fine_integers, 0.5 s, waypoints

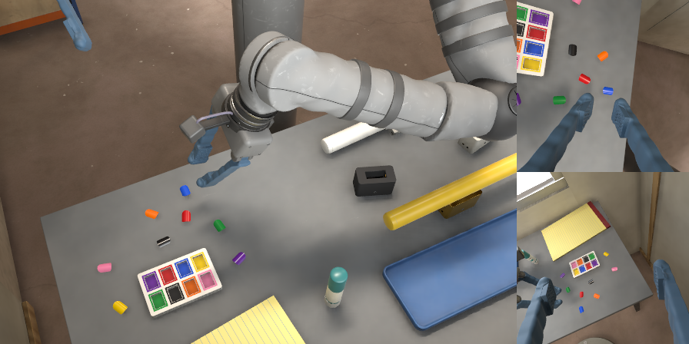R 497 -116 326, 57 47 -68, 54 -83 -13, 124. L 437 81 105, 14 -44 -89, -66 -71 24, 25. Camera 850 371 802, -52 -24 -82, -41 91 -1
49741,-11556,32570,-25132,-6741,-10387,12400,43667,8133,10521,25709,-9380,4134,2509

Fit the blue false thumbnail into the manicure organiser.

49752,-11573,32568,-25115,-6745,-10389,12400,43678,3331,5032,28646,-10649,1875,2509
